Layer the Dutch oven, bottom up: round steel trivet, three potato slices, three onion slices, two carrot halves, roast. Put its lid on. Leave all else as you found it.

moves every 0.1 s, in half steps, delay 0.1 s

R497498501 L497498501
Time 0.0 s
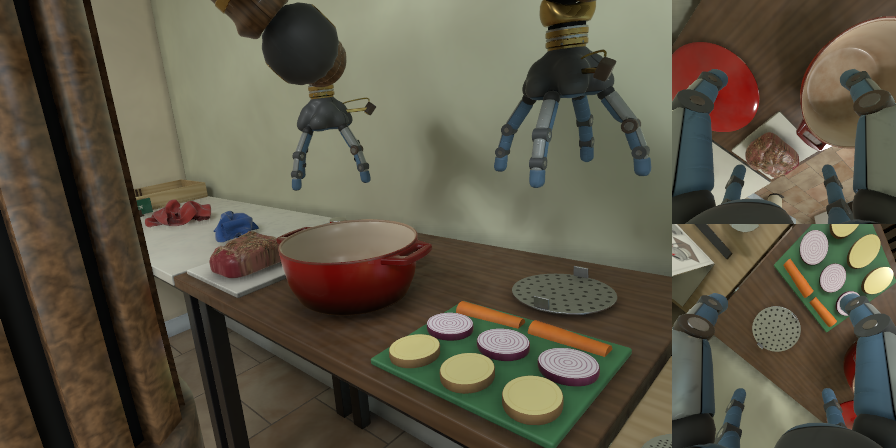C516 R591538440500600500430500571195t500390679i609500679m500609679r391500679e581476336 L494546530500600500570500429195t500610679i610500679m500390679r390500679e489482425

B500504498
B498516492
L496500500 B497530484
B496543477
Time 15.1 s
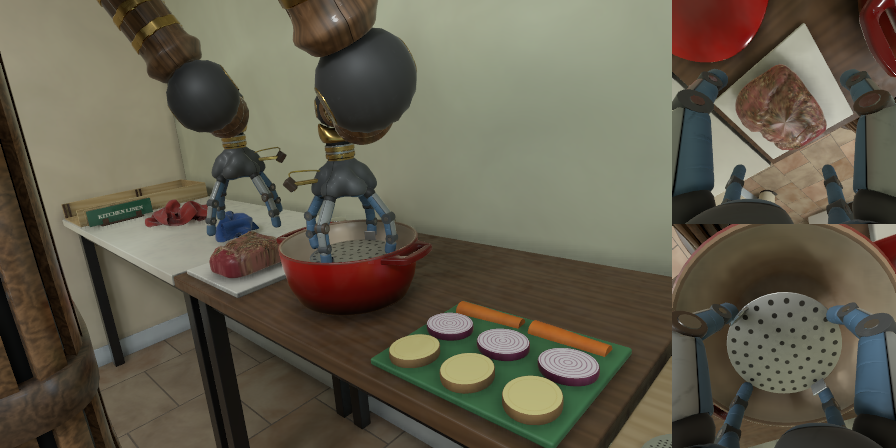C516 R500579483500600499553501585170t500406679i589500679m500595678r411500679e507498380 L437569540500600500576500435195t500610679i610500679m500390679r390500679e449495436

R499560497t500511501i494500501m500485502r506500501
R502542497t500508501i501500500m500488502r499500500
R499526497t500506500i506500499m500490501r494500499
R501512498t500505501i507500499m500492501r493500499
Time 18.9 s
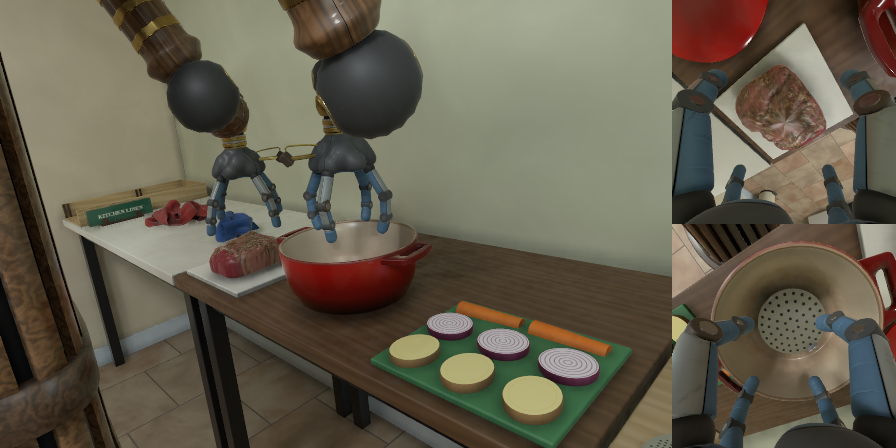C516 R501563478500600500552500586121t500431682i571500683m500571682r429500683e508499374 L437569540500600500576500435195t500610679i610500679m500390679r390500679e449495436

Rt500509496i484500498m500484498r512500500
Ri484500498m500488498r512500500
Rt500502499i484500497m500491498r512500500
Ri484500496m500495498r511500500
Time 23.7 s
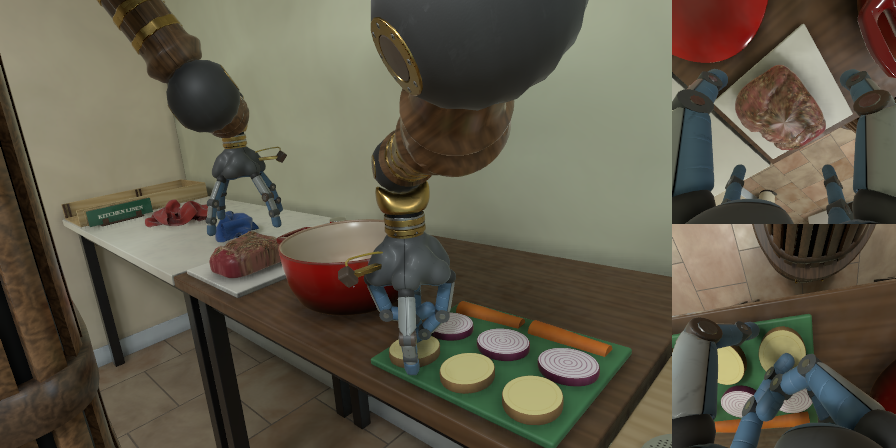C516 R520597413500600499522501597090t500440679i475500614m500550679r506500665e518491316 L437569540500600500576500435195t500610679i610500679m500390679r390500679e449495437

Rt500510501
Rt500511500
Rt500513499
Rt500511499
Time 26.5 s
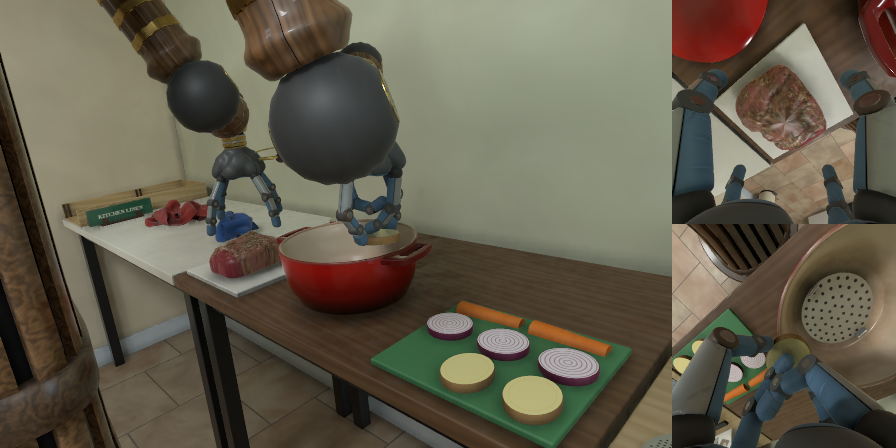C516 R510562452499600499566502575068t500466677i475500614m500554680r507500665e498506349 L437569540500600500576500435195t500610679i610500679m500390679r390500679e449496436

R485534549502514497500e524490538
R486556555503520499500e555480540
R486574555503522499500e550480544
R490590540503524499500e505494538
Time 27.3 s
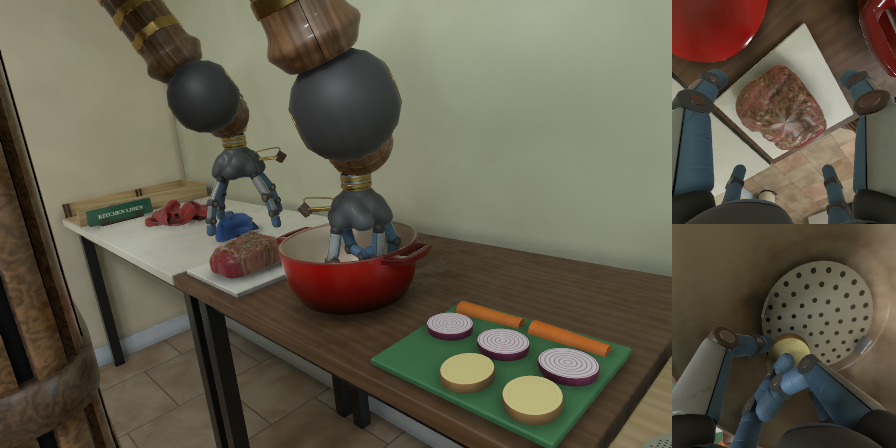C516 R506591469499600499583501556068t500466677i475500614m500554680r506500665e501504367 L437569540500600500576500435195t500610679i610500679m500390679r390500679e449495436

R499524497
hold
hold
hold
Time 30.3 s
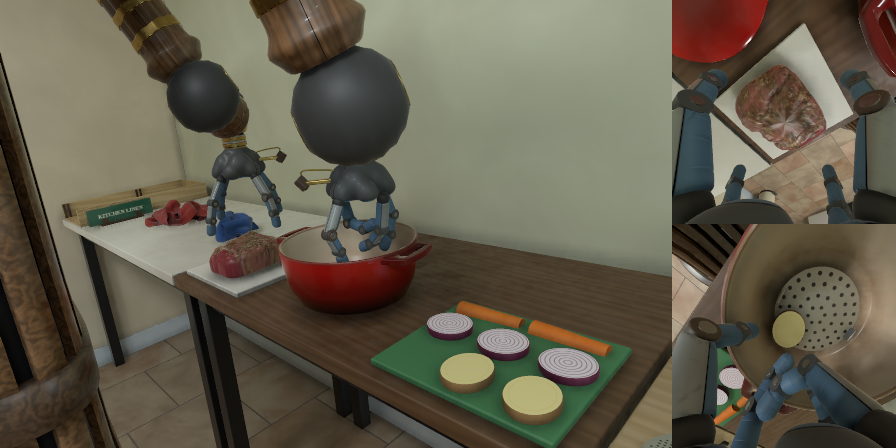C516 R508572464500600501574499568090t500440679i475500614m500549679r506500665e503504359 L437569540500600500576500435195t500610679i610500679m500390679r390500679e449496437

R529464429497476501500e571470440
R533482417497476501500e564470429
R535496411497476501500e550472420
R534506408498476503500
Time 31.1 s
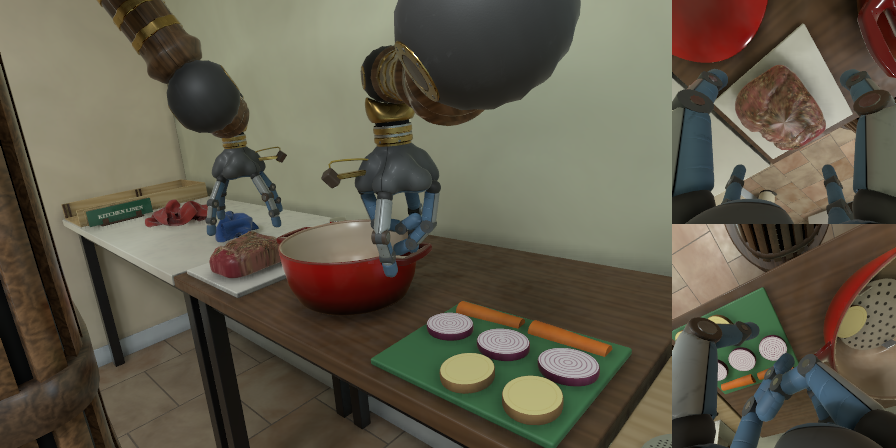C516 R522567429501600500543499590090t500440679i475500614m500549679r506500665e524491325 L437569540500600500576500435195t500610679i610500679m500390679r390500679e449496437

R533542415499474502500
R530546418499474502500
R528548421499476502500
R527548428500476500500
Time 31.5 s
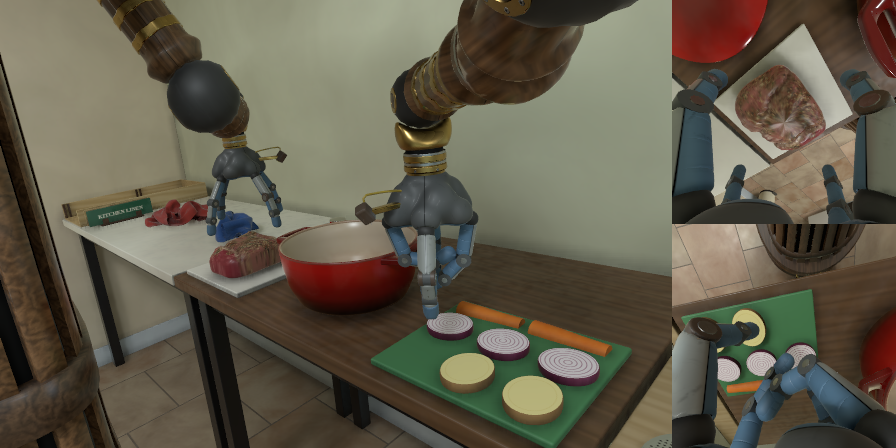C516 R530577410500600500524500597090t500440679i475500614m500549679r506500665e529481309 L437569540500600500576500435195t500610679i610500679m500390679r390500679e449496437

R523542439498480499500
R515530455498486499500
R508516475500490500500
R502506489
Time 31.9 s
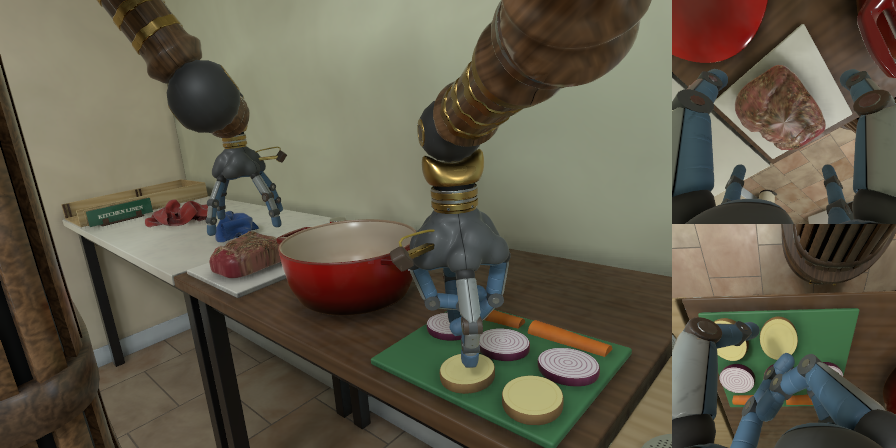C516 R536586397500600500509500600090t500440679i475500614m500549679r506500665e532474301 L437569540500600500576500435195t500610679i610500679m500390679r390500679e449496437

hold
hold
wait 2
R496498502
hold
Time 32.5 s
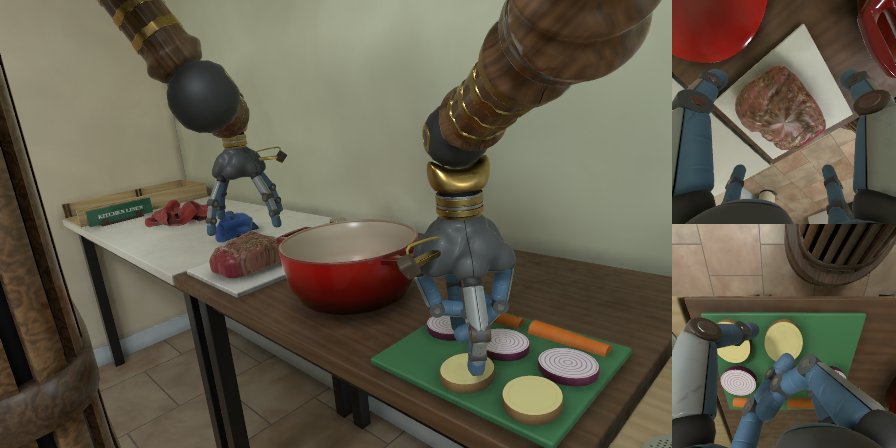C516 R536587395500600500507500600090t500440679i475500614m500549679r506500665e532474300 L437569540500600500576500435195t500610679i610500679m500390679r390500679e449496437

R496498502
hold
hold
hold
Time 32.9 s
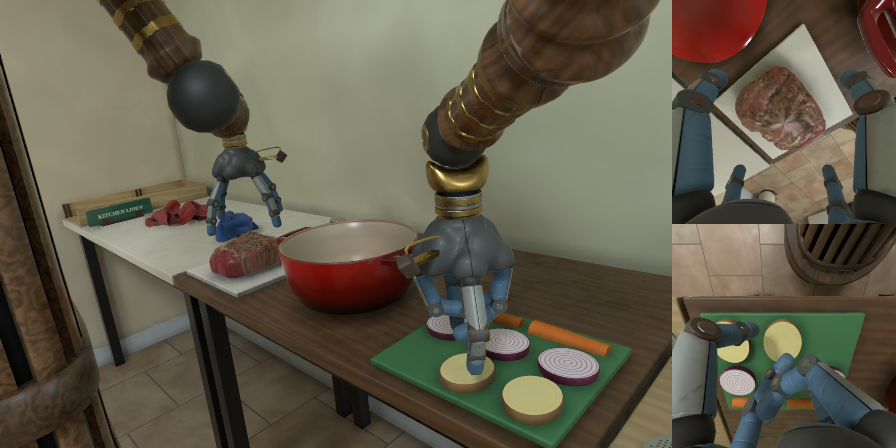C516 R536587396500600500507500600090t500440679i475500614m500549679r506500665e532474301 L437569540500600500576500435195t500610679i610500679m500390679r390500679e449496437

R497512501
R497526501
R497532501
R498532499
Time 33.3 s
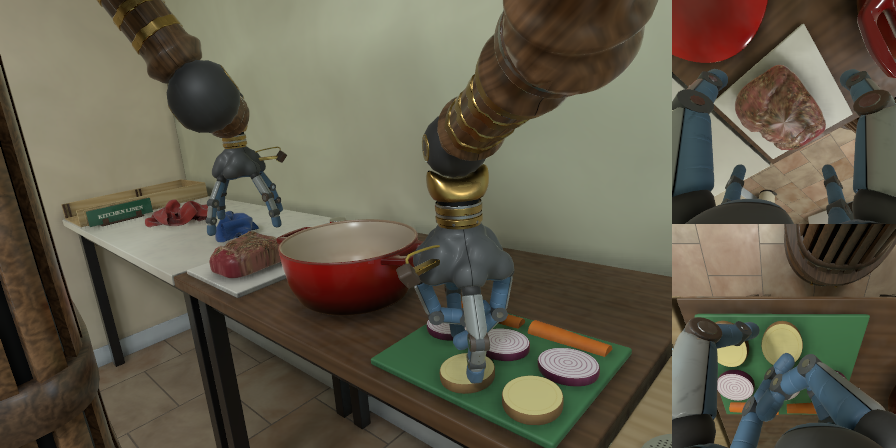C516 R536591396500600500507500600090t500440679i475500614m500549679r506500665e532475302 L437569540500600500576500435195t500610679i610500679m500390679r390500679e449496437

R497528501
R498520499
R498508499
hold
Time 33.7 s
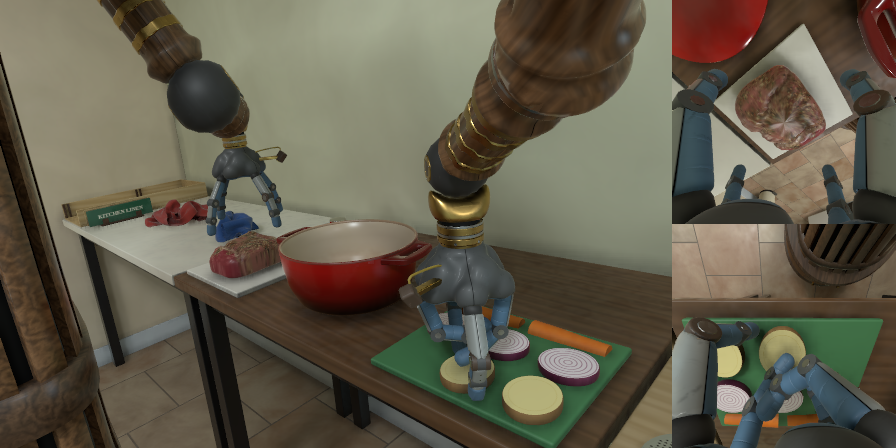C516 R536597395500600500507500600090t500440679i475500614m500549679r506500665e530477304 L437569540500600500576500435195t500610679i610500679m500390679r390500679e449496437

R497498501
hold
Rt500511500
Rt500509502
Rt500509502
Rt500510501
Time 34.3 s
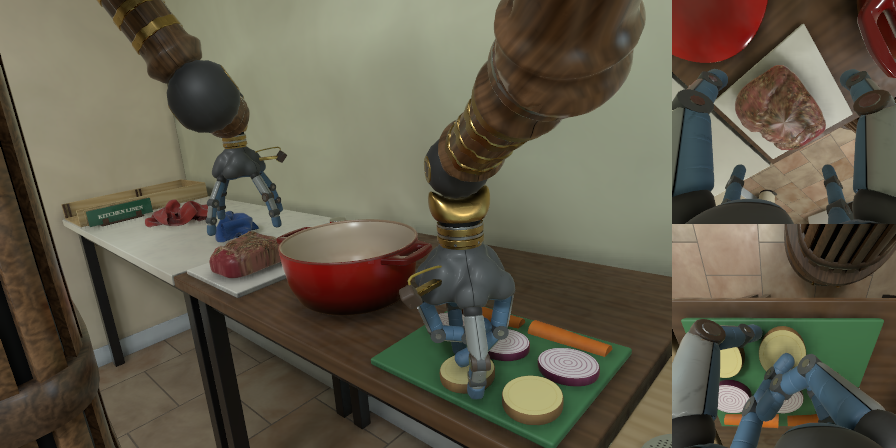C516 R536597396500600500507500600082t500447679i475500614m500549679r506500665e530477304 L437569540500600500576500435195t500610679i610500679m500390679r390500679e449496437

Rt500513499
Rt500514498
Rt500508498
Rt500510497
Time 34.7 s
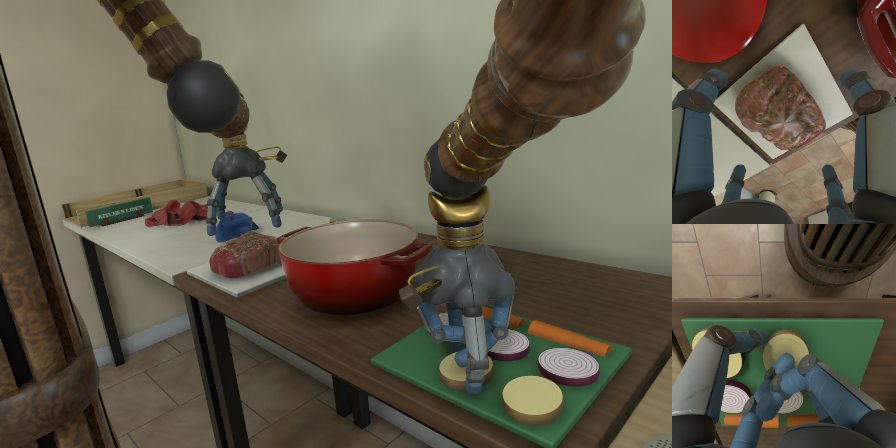C516 R536597396500600500507500600072t500459680i475500614m500551679r506500665e530477304 L437569540500600500576500435195t500610679i610500679m500390679r390500679e449496437

Rt500512496m500496500
Rt500514495m500494499
Rt500513494m500490498
Rt500510494m500488497
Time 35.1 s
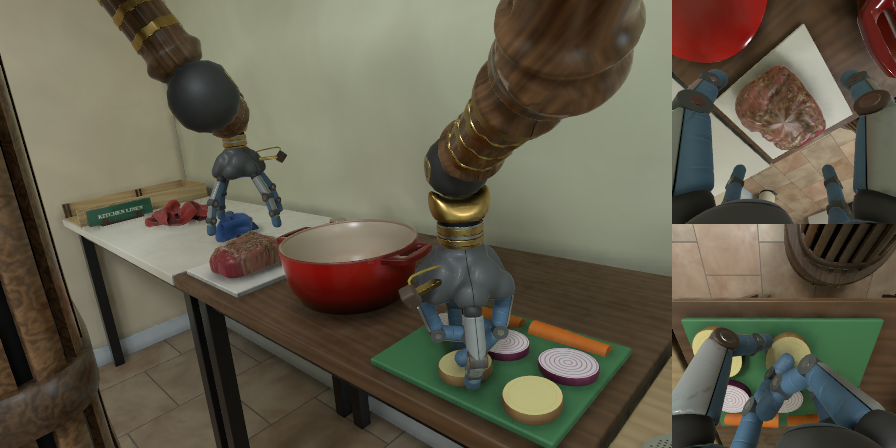C516 R536597396500600500507500600069t500465678i475500614m500554680r507500665e530477304 L437569540500600500576500435195t500610679i610500679m500390679r390500679e449496437

Rt500507495m500488497
R497498501
R496488502
R494476506
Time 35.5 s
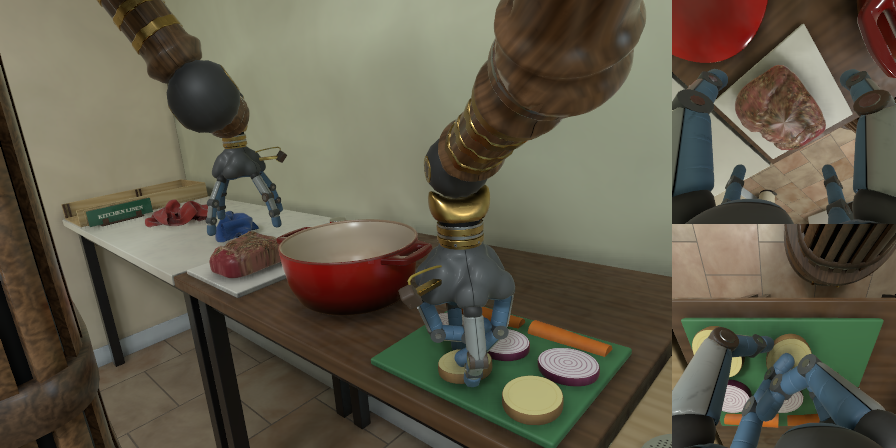C516 R536597396500600500507500600068t500467676i475500614m500555680r507500665e530477304 L437569540500600500576500435195t500610679i610500679m500390679r390500679e449496437

R487456518
R479440532500502500500
R471428545
R464422556
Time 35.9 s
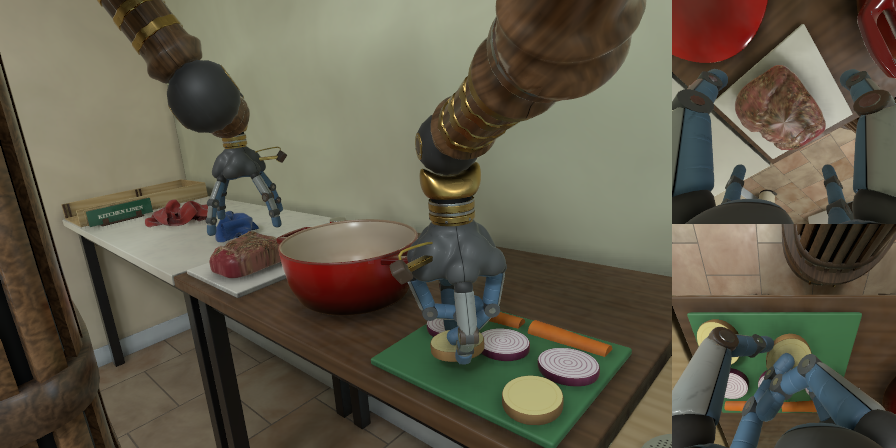C516 R533586401500600500508500600068t500467676i475500614m500555680r506500665e532476305 L437569540500600500576500435195t500610679i610500679m500390679r390500679e449496437

R460424562500502500500
R457432568
R452442576
R448454583500502500500
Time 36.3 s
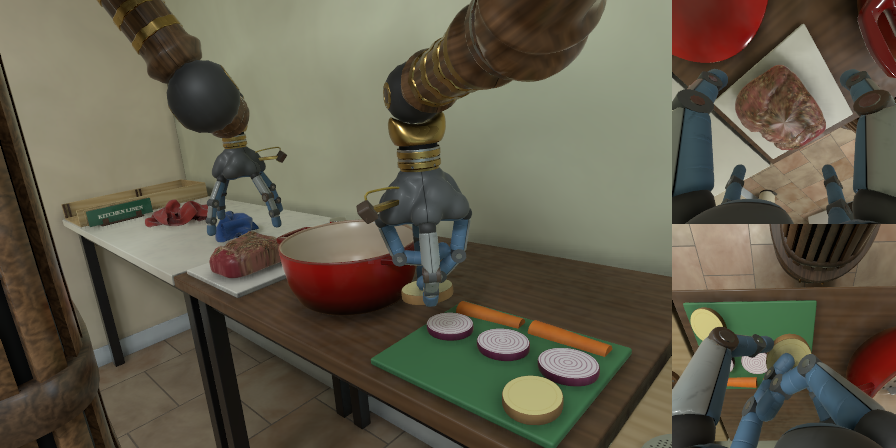C516 R526572413500600500509500600068t500467676i475500614m500555680r506500665e534478311 L437569540500600500576500435195t500610679i610500679m500390679r390500679e449496437

R446466586e485542584
R445476588500502500500
R445484588
R445490588
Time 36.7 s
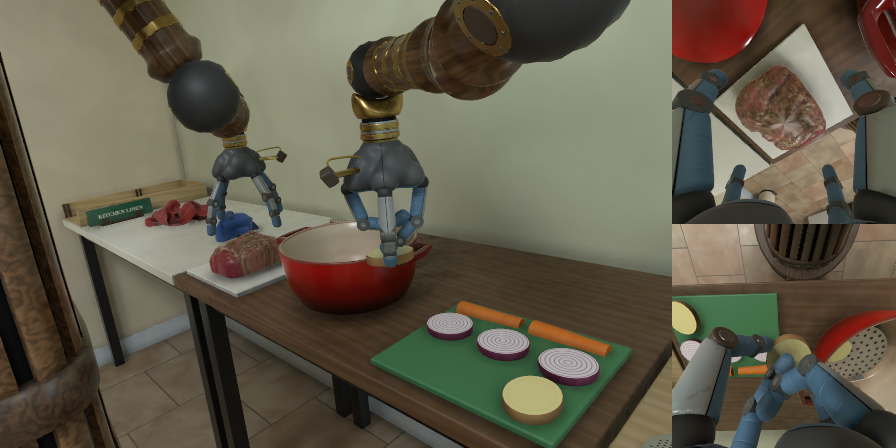C516 R514564432500600500510500599068t500467676i475500614m500555680r506500665e531487330 L437569540500600500576500435195t500610679i610500679m500390679r390500679e449496436

R442496589501502498500
R442498589
R448500583e459526585
R452502576503502499500e456520577
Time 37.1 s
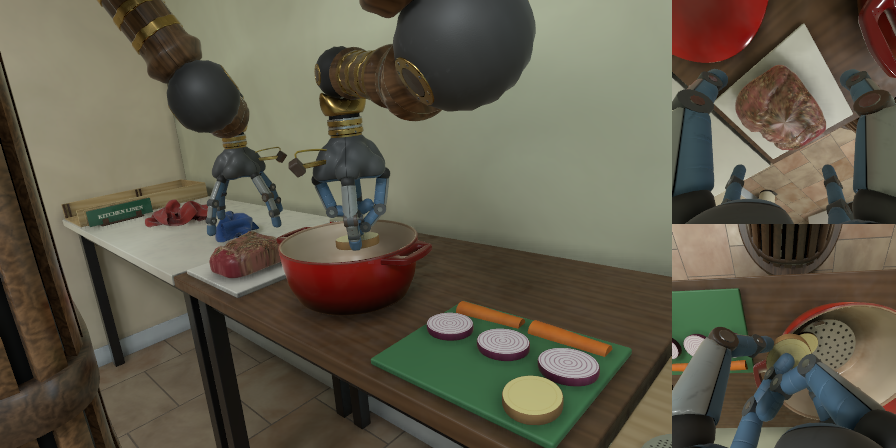C516 R502562452500600499511501599068t500467676i475500614m500555680r506500665e524494351 L437569540500600500576500435195t500610679i610500679m500390679r390500679e449496436

R454508573
R456518569
R461530570503502499500
R462550568
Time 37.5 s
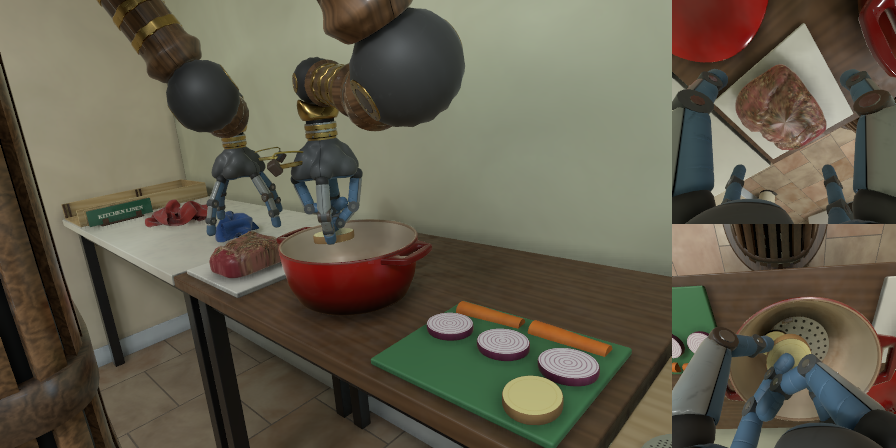C516 R491565469500600498512502599068t500467676i475500614m500555680r506500665e516497369 L437569540500600500576500435195t500610679i610500679m500390679r390500679e449495436

R465570558
R476584544505502499500
R486588527505502499500
R495578513
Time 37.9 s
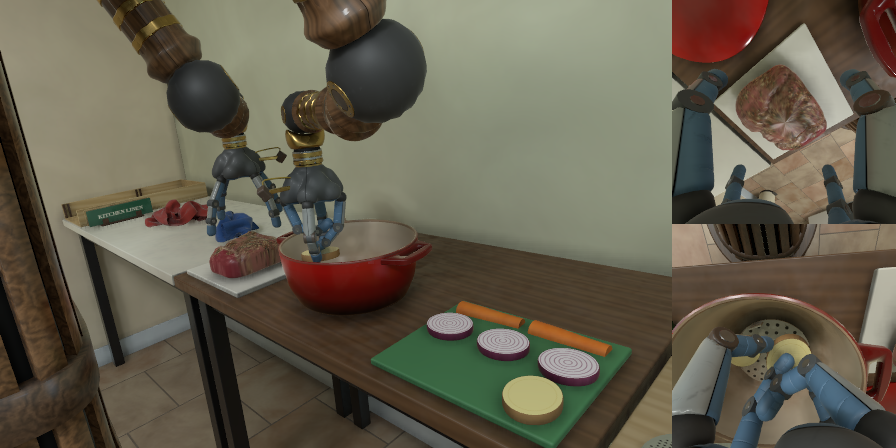C516 R483580482500600498514502599068t500467676i475500614m500555680r507500665e510496383 L437569540500600500576500435195t500610679i610500679m500390679r390500679e449495436

R500562504
R503540499
R504522498
hold
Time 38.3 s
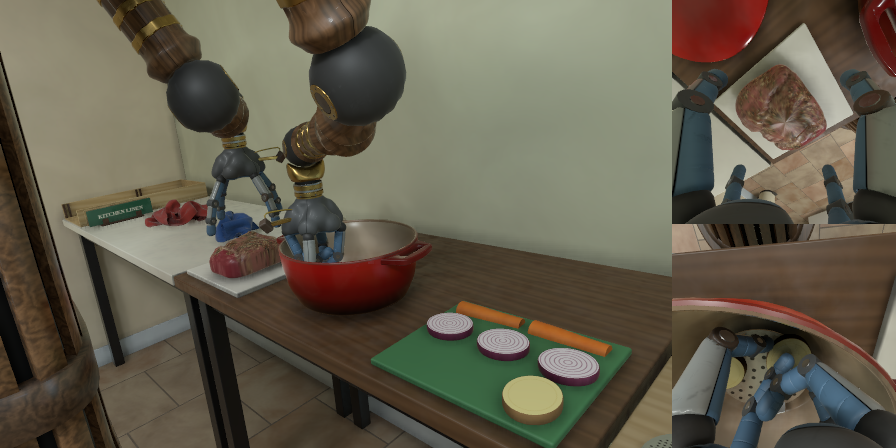C516 R482594484500600499514501599068t500467676i475500614m500555680r506500665e506496386 L437569540500600500576500435195t500610679i610500679m500390679r390500679e449495436

R501500498
hold
hold
hold
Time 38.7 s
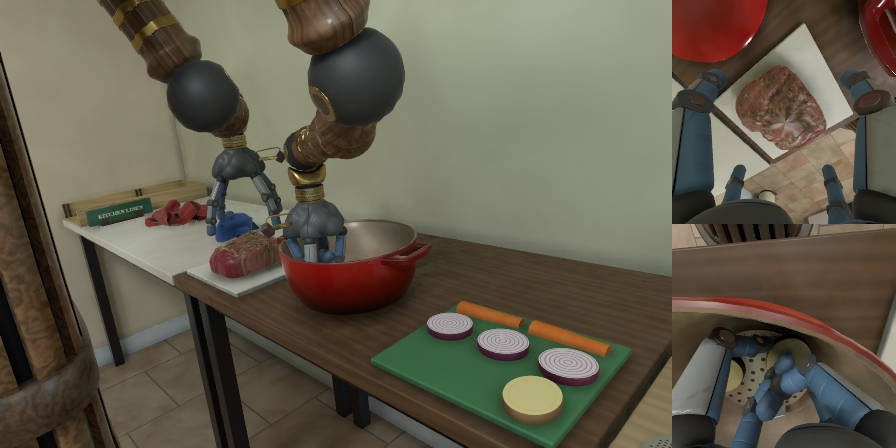C516 R483596484500600500514500599068t500467676i475500614m500554680r506500665e506497386 L437569540500600500576500435195t500610679i610500679m500390679r390500679e449495436

hold
R502498497
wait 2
Rt500494501m500495499
Rt500492498m500491498
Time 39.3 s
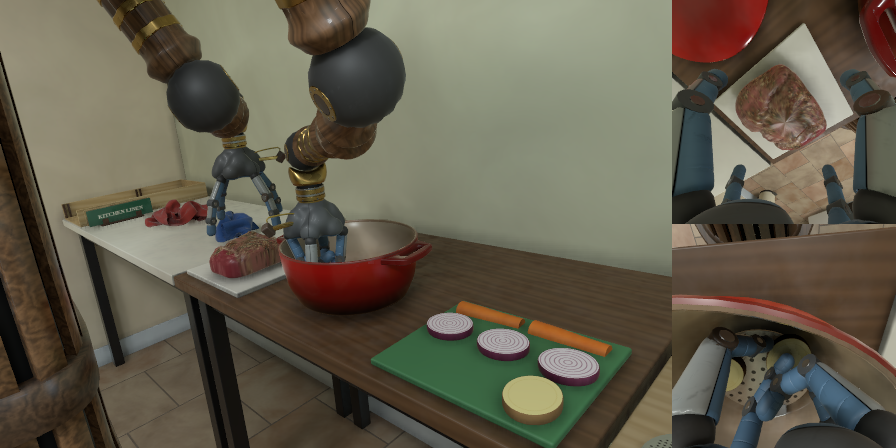C516 R483596484500600500514500599068t500467676i475500614m500554680r506500665e506497386 L437569540500600500576500435195t500610679i610500679m500390679r390500679e449495436

Rm500488497
Rt500493497m500489497
Rt500492498m500491498
Rt500490499m500495499
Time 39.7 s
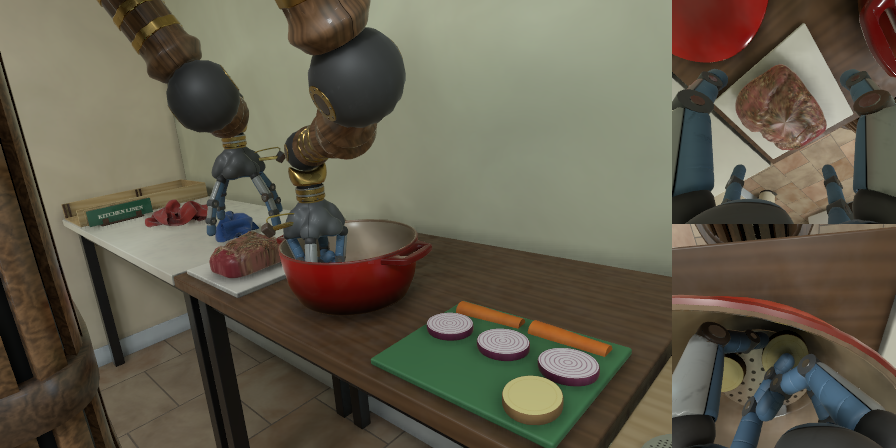C516 R483596484500600500514500599071t500457675i475500614m500547678r507500665e506497386 L437569540500600500576500435195t500610679i610500679m500390679r390500679e449495436

Rt500486501m500500501
hold
Rt500497503m500507502
Rt500500503m500506501
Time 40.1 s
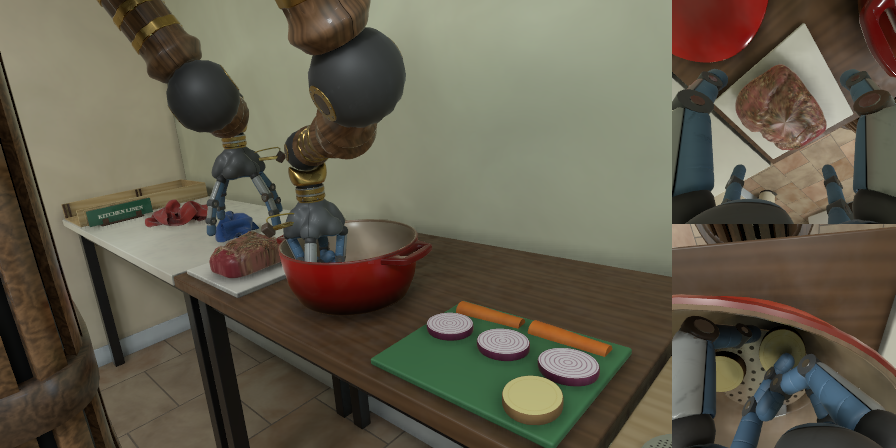C516 R483596484500600500514500599082t500442675i475500614m500544678r507500665e506497386 L437569540500600500576500435195t500610679i610500679m500390679r390500679e449495436

Rt500501503
Rt500499502
R499496497t500498501
R499478497
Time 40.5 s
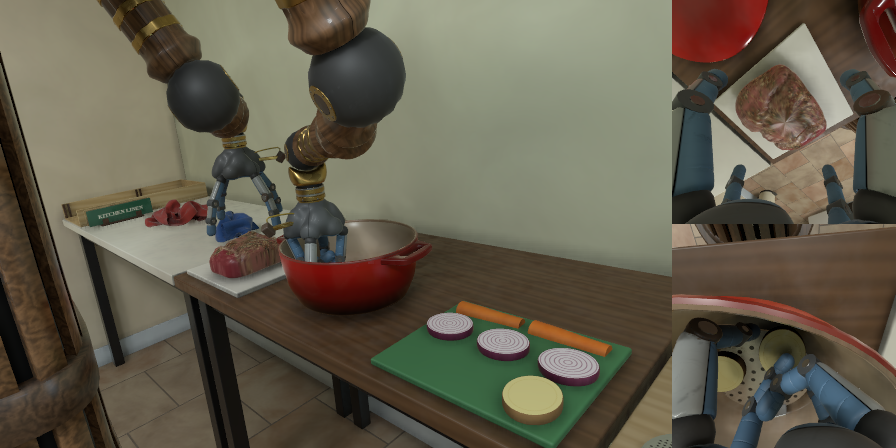C516 R483596484500600500514500599088t500442678i475500614m500549679r506500665e506497386 L437569540500600500576500435195t500610679i610500679m500390679r390500679e449495436

R500456496
R504432489
R509412482500498500500e525496478
R520408467498496499500e529498466
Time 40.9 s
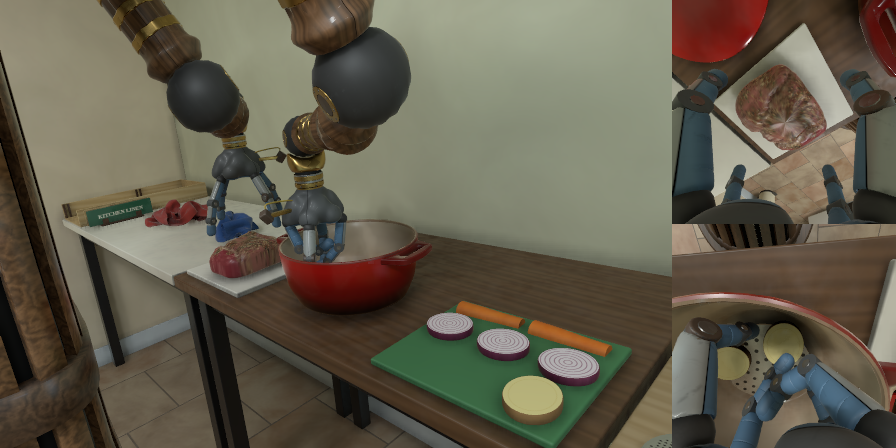C516 R483586483500600500514500599090t500440679i475500614m500550679r506500665e507497383 L437569540500600500576500435195t500610679i610500679m500390679r390500679e449495436

R529414452497496501500e527502455
R537432438497496501500e533498445
R544452431e537492438
R547470426497498501500e531494432
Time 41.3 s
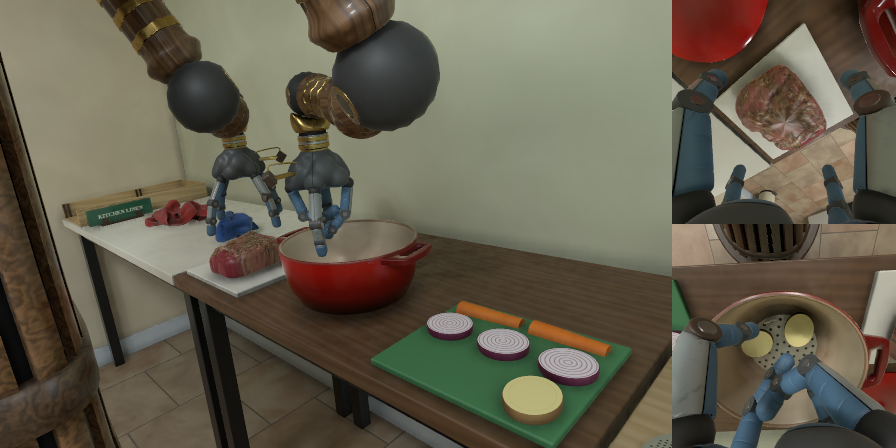C516 R489568473500600501511499599090t500440679i475500614m500550679r507500665e514498371 L437569540500600500576500435195t500610679i610500679m500390679r390500679e449496437

R546484423497496501500e526496429
R547492421497496501500e525494427
R549496418497496501500e526488425
R551500414e530480422
